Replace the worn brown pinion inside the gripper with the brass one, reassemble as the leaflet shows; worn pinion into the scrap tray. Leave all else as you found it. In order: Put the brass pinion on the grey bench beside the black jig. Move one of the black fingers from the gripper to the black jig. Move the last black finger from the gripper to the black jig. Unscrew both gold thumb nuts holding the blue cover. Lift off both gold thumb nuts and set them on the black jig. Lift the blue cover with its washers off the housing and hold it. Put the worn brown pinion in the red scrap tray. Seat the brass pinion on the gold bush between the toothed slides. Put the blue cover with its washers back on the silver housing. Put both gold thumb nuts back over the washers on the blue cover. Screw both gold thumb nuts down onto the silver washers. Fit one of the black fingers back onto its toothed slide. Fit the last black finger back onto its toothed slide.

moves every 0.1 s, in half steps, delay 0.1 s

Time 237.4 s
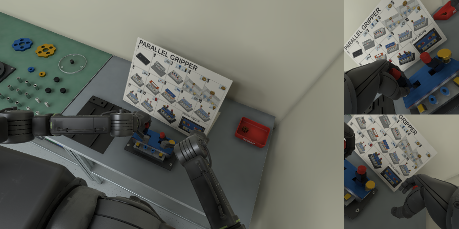C557 R529679334500600500543500590043t512511604i520568606m505568605r492534555l482533550e544633241 L486691358500600500457500410017t513476604i520447605m506447605r492465547l482465543e399642331

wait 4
R496498498
hold
hold
L496500498
L496504498
L496508498
L498512498
L498514498
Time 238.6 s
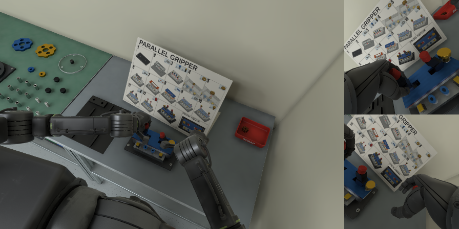C557 R529679334500600500543500590043t512511604i520568606m505568605r492534555l482533550e544633241 L486692357500600500457500410017t513476604i520447605m506447605r492465547l482465543e399643331

L498514498
L496514498e504498502
L496512498
L496512500
L496514500
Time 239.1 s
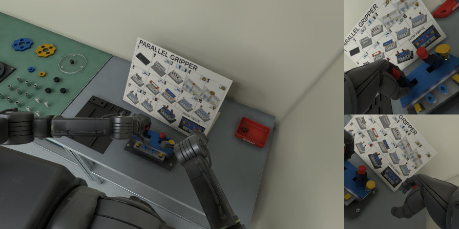C557 R529679334500600500543500590043t512511604i520568606m505568605r492534555l482533550e544633241 L486695357500600500457500410017t513476604i520447605m506447605r492465547l482465543e399643330

hold
L498506498
hold
hold
hold
Lt501491498i500505499m499504499
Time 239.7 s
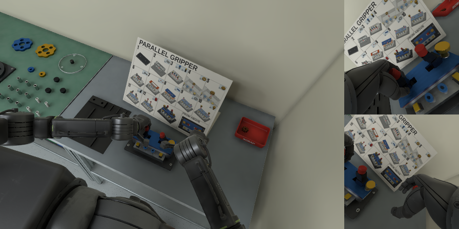C557 R529679334500600500543500590043t512511604i520568606m505568605r492534555l482533550e544633241 L486697357500600500457500410018t513477604i520446606m505446605r492465547l482465543e400643330

L498498498t500501500i500501500m500501500
Li500499500m500499500
L496496498t500501500i500498500m500498500
L498486500t500501500i500498500m500498500
L496472502t500502500i500497500m500497500
L482450508t500508500i500491500m500491500r500501503l500500501
L462432515t500511500i500489500m500488500l500502505
L431430524t500508500i500491500m500491500r500502504l500501503
